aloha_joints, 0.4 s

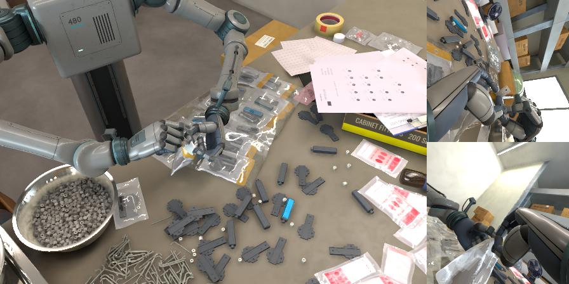R joints 94 42 67 97 -138 34 28, 561 71 903, 25 79 -57, 16 54 82, 0, tips 17 40 104, 20 50 102, 7 32 70, -8 29 64, -17 31 56. L joints 24 55 139 109 -37 -8 35, 579 73 898, 17 -95 27, -93 -7 37, 0, tips 18 -35 105, 19 -60 105, 7 -32 70, -8 -28 64, -17 -30 57. Torso joints 688. Camera 1129 -127 1562, -60 29 -74, 48 88 -5
[0.424, 0.964, 2.431, 1.909, -0.642, -0.148, 0.607, 0.00, 0.018, -0.035, 0.105, 0.019, -0.060, 0.105, 0.007, -0.032, 0.070, -0.008, -0.028, 0.064, -0.017, -0.030, 0.057, 1.637, 0.730, 1.167, 1.693, -2.408, 0.592, 0.483, 0.00, 0.017, 0.040, 0.104, 0.020, 0.050, 0.102, 0.007, 0.032, 0.070, -0.008, 0.029, 0.064, -0.017, 0.031, 0.056, 0.688]

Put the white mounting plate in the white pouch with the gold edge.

[0.424, 0.964, 2.431, 1.909, -0.643, -0.147, 0.606, 0.07, 0.017, -0.028, 0.104, 0.018, -0.067, 0.105, 0.006, -0.035, 0.086, -0.009, -0.029, 0.073, -0.018, -0.032, 0.069, 1.637, 0.729, 1.167, 1.692, -2.408, 0.593, 0.483, 0.00, 0.019, 0.053, 0.095, 0.022, 0.040, 0.094, 0.007, 0.032, 0.070, -0.009, 0.029, 0.062, -0.017, 0.031, 0.057, 0.688]
